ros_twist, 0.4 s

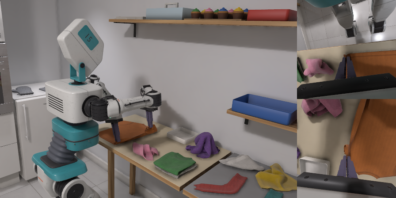R 553 -112 854, 7 -12 -99, 0 99 -12, 4. L 291 -77 813, 0 -31 -95, 0 95 -31, 5. Base. Camera -621 -1211 1514, 69 67 -28, 70 -71 4

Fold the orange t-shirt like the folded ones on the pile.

right_twist: {linear: {x: -0.002, y: 0.118, z: 0.012}, angular: {x: -0.19, y: -0.12, z: 0.00}}
right_gripper: {position: 0.002}
left_twist: {linear: {x: -0.001, y: 0.032, z: 0.006}, angular: {x: -0.43, y: 0.00, z: 0.00}}
left_gripper: {position: 0.007}
cmd_vel: {linear: {x: 0.000, y: 0.000}, angular: {z: 0.000}}
